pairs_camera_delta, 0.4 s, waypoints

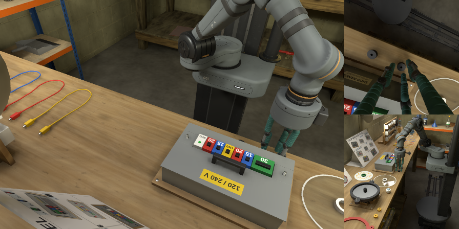R 294 110 693, -3 75 66, 79 -39 48, 38. Camera 1401, 3 -75 -66

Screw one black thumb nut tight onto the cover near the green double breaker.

position x=+0 y=+3 z=+3 rotation rx=+0.0 ry=+0.1 rz=-0.1
